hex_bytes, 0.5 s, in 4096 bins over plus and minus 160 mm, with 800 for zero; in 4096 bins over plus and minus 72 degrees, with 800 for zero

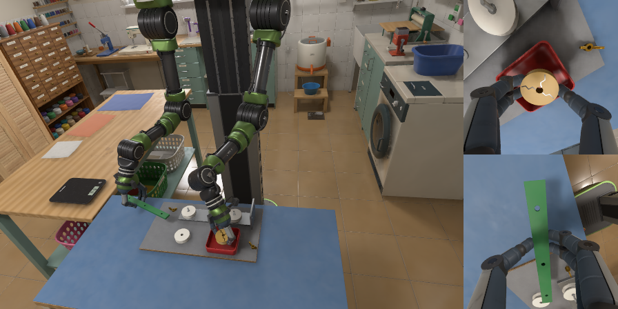R -480 781 810, 3 100 4, 53 -5 85, 18, tips 0 -17 144, 12 17 146, -12 17 146. L -116 791 616, 0 100 0, 60 0 -80, 46, tips 0 32 145, 12 -32 147, -12 -32 146. Base. Camera 1710, -6 58 81, 99 11 0

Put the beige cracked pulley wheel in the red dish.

800800800800800800FAC8008008008008008008008008007F77F692D800800800C00800800800800800800800800800800800800
